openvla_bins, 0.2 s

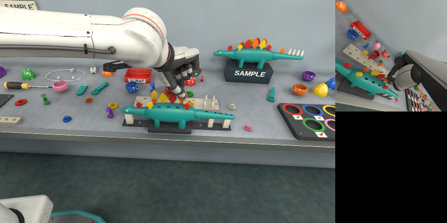R 44 -62 616, 33 65 68, 22 -76 62, 0, tips 17 59 175, 23 77 178, 9 64 89, -15 61 79, -31 59 72. Base. Camera 491, 1 -76 -65

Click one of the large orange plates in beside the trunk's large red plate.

129 130 130 128 128 128 0 128 128 128 128 128 128 128 128 128 128 128 128 128 128 128 128 128 128
